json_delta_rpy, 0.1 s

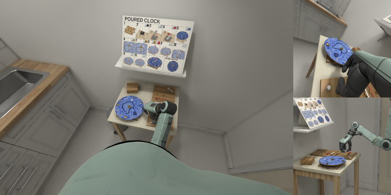R 484 -160 65, 1 1 -100, 90 44 1, 9, tips 22 36 129, 23 76 130, 8 52 89, -13 48 79. Base. Head -17 53. Camera 101 -22 822, 58 -18 -80, -30 -96 0

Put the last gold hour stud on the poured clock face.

{"arm": {"position": {"x": -7.3, "y": -24.1, "z": -2.8}, "rotation": {"roll": 0.0, "pitch": -0.1, "yaw": -0.5}, "middle": {"middle_x": 0.0, "middle_y": -0.3, "middle_z": 1.1}}}
